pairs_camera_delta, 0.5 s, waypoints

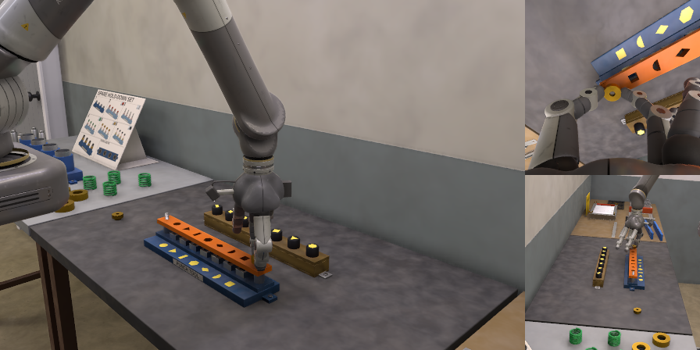R -8 159 1008, 0 96 29, -16 -29 94, 25, tips 0 -25 176, 30 119 162, 0 23 178, -30 116 164. Camera 1382, 0 -96 -29

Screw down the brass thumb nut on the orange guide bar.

position x=-1 y=+0 z=+0 rotation rx=+0.2 ry=+58.2 rz=+17.4 grip=-15 thumb thumb_x=+0 thumb_y=+9 thumb_z=-3 index index_x=+0 index_y=-15 index_z=+10 middle middle_x=+0 middle_y=-13 middle_z=-4 ring ring_x=+0 ring_y=-10 ring_z=+7
